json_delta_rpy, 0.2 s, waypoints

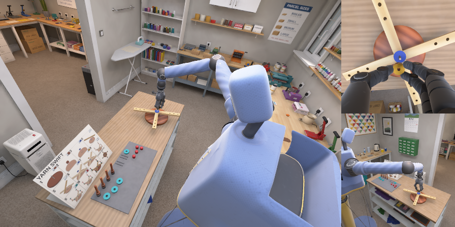R 800 -461 155, -1 0 -100, 18 -98 0, 19, tips 0 -22 176, 15 21 178, -15 17 178. Base. Camera 89 475 1093, 40 -65 -65, -78 -61 13

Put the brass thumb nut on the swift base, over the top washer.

{"arm": {"position": {"x": 0.8, "y": -1.3, "z": -6.8}, "rotation": {"roll": -0.2, "pitch": -0.2, "yaw": -0.1}, "grip": 0.03, "thumb": {"thumb_x": 0.0, "thumb_y": 18.6, "thumb_z": -7.7}, "index": {"index_x": 0.0, "index_y": -14.7, "index_z": -5.7}, "middle": {"middle_x": 0.0, "middle_y": -15.7, "middle_z": -5.9}}}
